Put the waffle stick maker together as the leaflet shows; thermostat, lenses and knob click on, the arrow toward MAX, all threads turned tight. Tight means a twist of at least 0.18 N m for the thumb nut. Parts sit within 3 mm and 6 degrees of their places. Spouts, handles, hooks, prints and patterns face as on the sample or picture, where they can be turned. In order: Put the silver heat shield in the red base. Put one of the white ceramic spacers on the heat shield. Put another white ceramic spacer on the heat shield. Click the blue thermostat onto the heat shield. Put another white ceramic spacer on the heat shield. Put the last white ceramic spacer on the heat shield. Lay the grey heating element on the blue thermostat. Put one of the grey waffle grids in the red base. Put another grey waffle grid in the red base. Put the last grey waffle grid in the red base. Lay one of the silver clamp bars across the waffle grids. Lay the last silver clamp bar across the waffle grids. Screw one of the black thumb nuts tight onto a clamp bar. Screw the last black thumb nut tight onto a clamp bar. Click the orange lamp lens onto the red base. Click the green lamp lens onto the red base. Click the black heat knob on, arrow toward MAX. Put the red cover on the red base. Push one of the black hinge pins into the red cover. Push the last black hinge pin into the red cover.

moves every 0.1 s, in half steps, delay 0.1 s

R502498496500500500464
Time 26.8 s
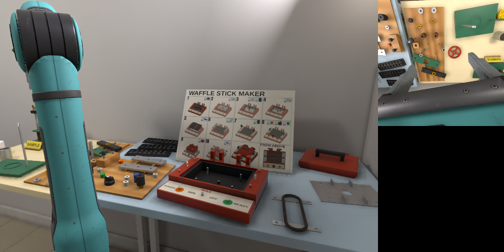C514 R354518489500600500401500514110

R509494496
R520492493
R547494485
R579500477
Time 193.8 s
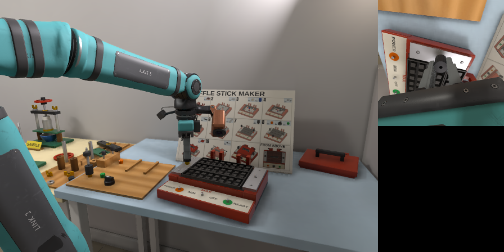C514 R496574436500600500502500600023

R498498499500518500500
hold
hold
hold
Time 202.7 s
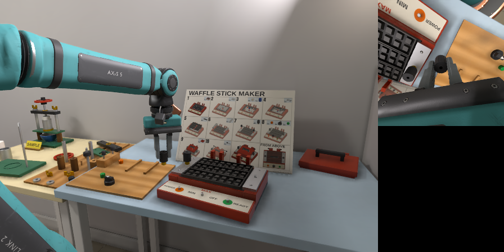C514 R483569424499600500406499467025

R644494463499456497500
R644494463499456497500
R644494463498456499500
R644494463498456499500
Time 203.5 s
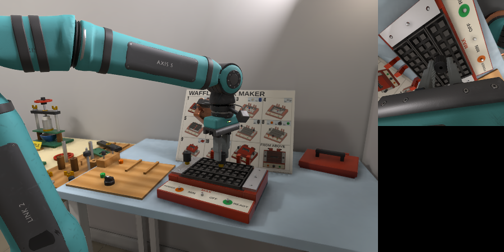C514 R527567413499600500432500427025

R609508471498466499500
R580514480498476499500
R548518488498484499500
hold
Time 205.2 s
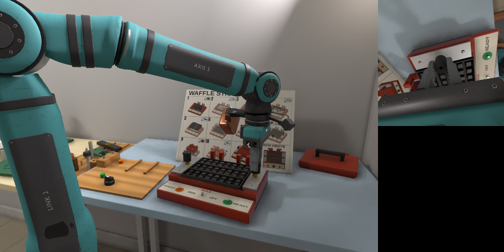C514 R546573409500600499449499414024

R498500499500588500500
R498500499500624500500
R498500499501638498500
R498500499501642498500
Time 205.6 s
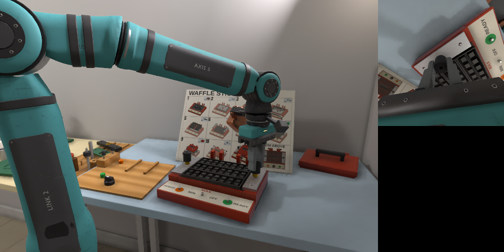C514 R546573409500600499412499453024

R498500499501644498500
R498500499501644498500
R498500499501640498500
R498500499500616500500
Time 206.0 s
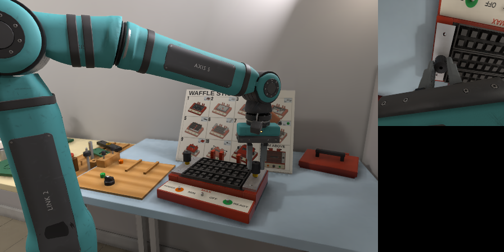C514 R546573409500600500404500529024

R498500499500588500500
R498500499500564500500
R498500499498552499500
R498500499498550499500
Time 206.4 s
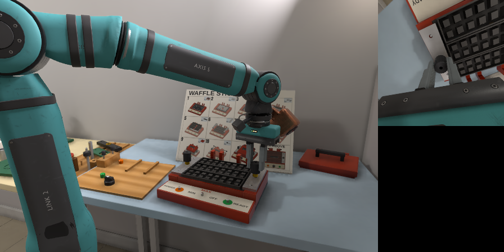C514 R546573409500600500425500567024

R498500499500554500500
R498500499500578500500
R498500499500606500500
R498500499498628499500
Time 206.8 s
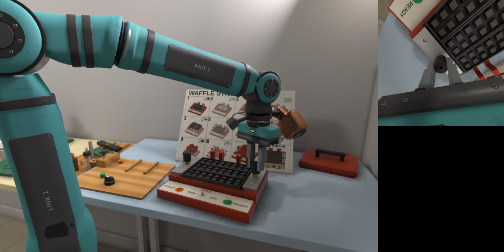C514 R546573409500600500456500590024

R498500499498640499500
R498500499498642499500
R499500497498640499500
R499500497500616500500
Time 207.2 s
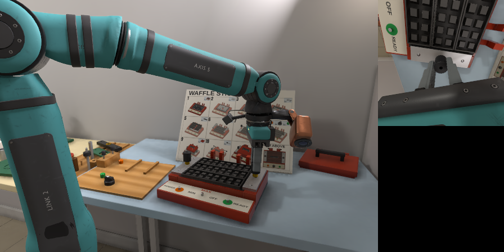C514 R546573409500600500530500595024

R498500499500588500500
R498500499500564500500
R498500499500552500500
R498500499500548500500
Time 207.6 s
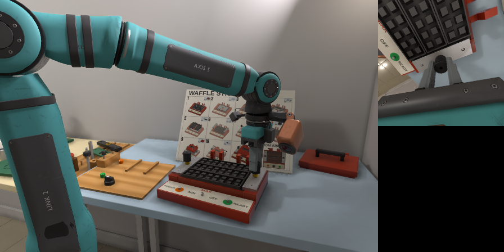C514 R546573409500600500568500574024

R498500499500554500500
R498500499500578500500
R499500497500606500500
R499500497500628500500
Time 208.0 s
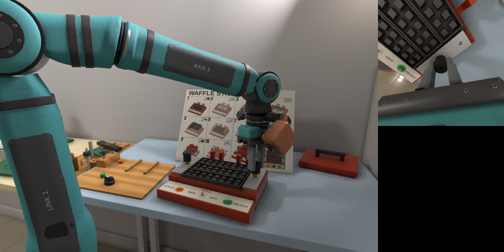C514 R546573409500600500587500550024

R499500497500640500500
R498500499500644500500
R498500499500640500500
R498500499500614500500
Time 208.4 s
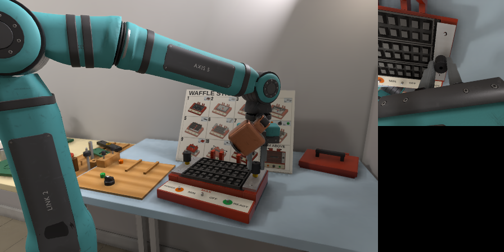C514 R546573409500600500595500468024

R498500499500586500500
R499500497500564500500
R499500497500554500500
R499500497500550500500
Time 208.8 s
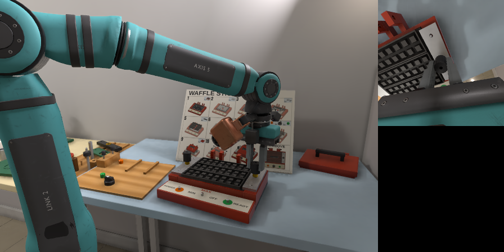C514 R546573409500600500573500432024

R498500499500546500500
R498500499500534500500
hold
hold
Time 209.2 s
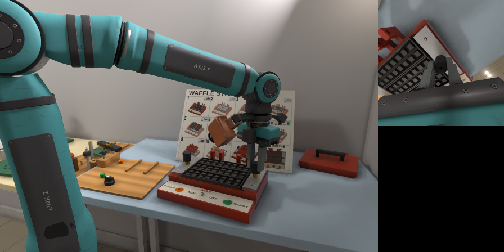C514 R546573409500600500557500418024

hold
hold
R499500497500454500510
R499500497500408500508
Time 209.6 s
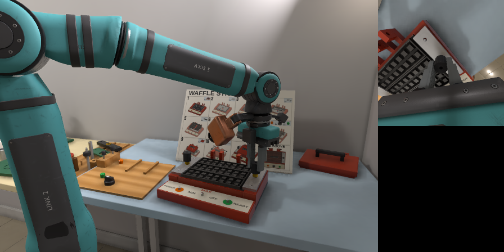C514 R546573409500600500560500420024

R498500499500368500500
R496498498500354500500
R496496498500350500500
R496496498500350500500
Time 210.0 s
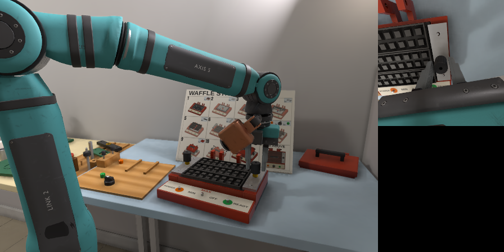C514 R546573409500600500598500482032

R498498499500348500500
R498498499501348498500
R498498499501348498500
R498498499501350498500
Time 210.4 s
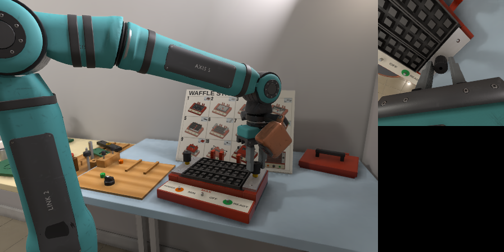C514 R546573409499600500579500561032

R498498499501350498500
R499498497500350500500
R497496496500348500500
R497496496500348500500
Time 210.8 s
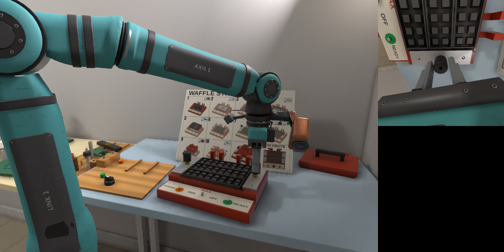C514 R546573409499600500508501600032

R496498498501350498500
R498498499501350498500
R498498499502350501500
R498498499502348501500
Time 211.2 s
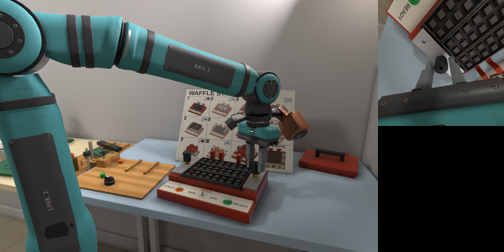C514 R546573409500600499431501573032

R498498499502348501500
R498498499500350500500
R498496499500350500500
R498496499500350500500
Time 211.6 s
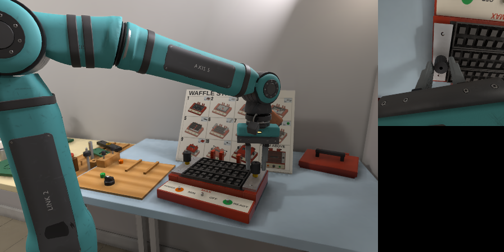C514 R546573409500600499400500498032

R499498497502348501500
R497498496502348501500
R497498496500348500500
R498498499500350500500
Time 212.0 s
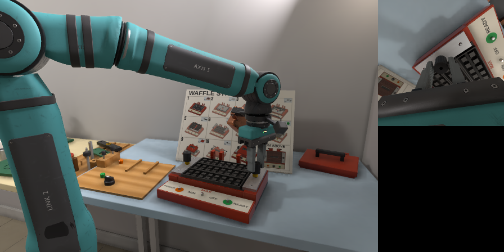C514 R546573409500600500435500424032

R498498499499350502500
R498498499499364502489
R498498499499442502500
R498498499500532500500
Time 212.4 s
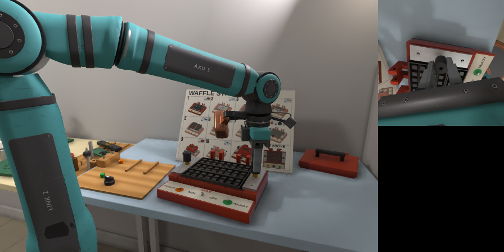C514 R546573409500600500501500400024

R498498499500606500500
R498498499500638500500
R498496499500648500500
R498496499500650500500
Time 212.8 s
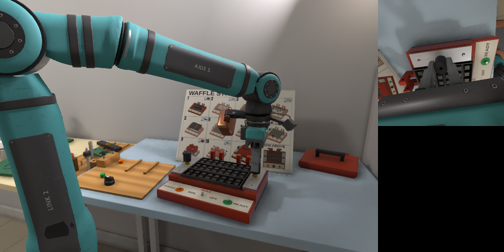C514 R546574409500600500442500419024

R498496499500652500500
R498496499500652500500
R498496499500652500500
R498496499498652499500
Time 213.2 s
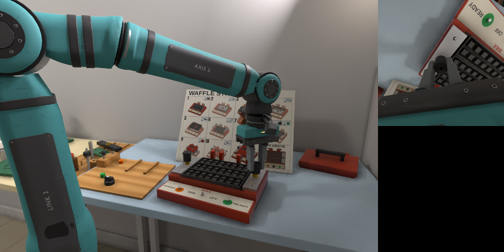C514 R546574409500600500401500489024

R498496499498652499500
R498496499498652499500
R498496499501652498500
R498496499499650497500
